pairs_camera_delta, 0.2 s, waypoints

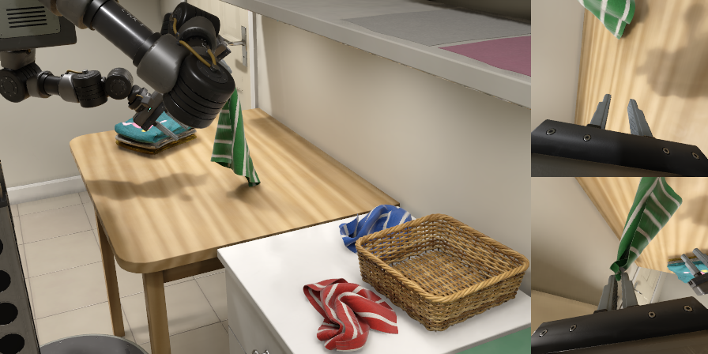R -101 -256 1486, 41 22 88, -80 56 23, 9. L -242 -129 1718, 72 59 37, -65 75 8, 30. Camera 691, -2 -91 -40

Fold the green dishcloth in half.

R: position x=+0 y=+1 z=+0 grip=-4 | L: position x=+0 y=+0 z=+0 rotation rx=+0.0 ry=-0.1 rz=+0.0
